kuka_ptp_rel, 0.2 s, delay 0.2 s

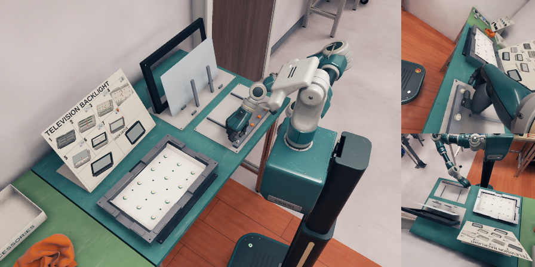R joints 62 101 -93 132 113 -35 -61, 297 -241 40, 3 8 -100, 37 93 8, 8, tips 17 30 106, 18 64 108, 6 44 74, -10 40 66, -21 39 60. Torso joints 700. Base. Camera 29 692 1205, 27 -59 -76, -91 -42 -1

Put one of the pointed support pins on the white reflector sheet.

PTP_REL {A1 -1.10, A2 -1.23, A3 -1.42, A4 -1.16, A5 -0.38, A6 1.91, A7 -1.30}
GRIP(8.4)
